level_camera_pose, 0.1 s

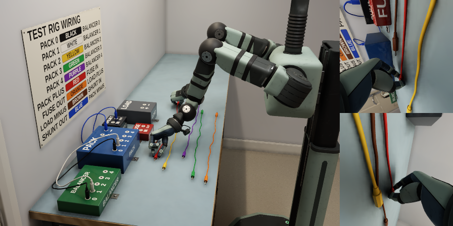R 48 667 1663, 12 71 70, -98 -1 18, 0, tips 12 31 105, 13 52 106, 5 36 62, -9 34 56. L -47 667 1142, -14 71 -69, 98 1 -19, 1, tips 12 -29 104, 13 -48 106, 5 -36 61, -8 -34 54. Base. Camera 678, 0 40 92, 100 -1 0
R512667666512571570402499518000t500500500i500500500m500500500r500500500 L488667536486571431598501481001t500500500i500500500m500500500r500500500 B500500500

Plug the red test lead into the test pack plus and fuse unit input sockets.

R513665666516571569403500523000t502515494i503484494m500500497r500500497 L489665536490571430599500485000t502486495i503517493m500500497r500500498
